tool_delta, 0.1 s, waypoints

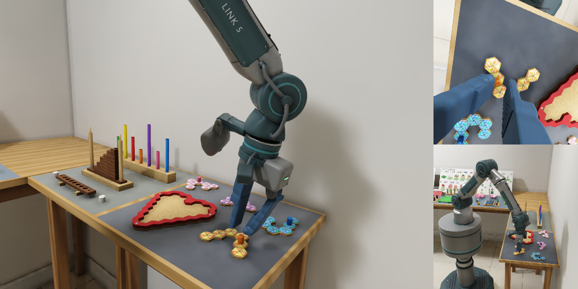R 54 253 484, -17 98 14, -76 -22 62, 18. Camera 307, 1 21 98, 100 -5 0

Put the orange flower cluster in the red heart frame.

R500500500
